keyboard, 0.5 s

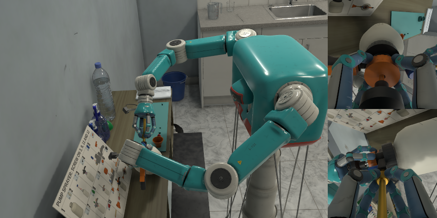R -136 737 994, -7 71 -70, 89 37 28, 15, tips 0 -13 122, 14 0 122, 0 15 122, -14 0 122. L -143 784 918, 4 70 71, -67 -51 54, 44, tips 0 28 122, 29 0 122, 0 -29 122, -29 0 122. Base. Camera 981, -4 53 85, 100 8 0

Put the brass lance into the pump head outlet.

R> f7 s7 e1 l1 x14 thumb 0 0 1 index 0 0 1 ring 0 0 1 L> x14
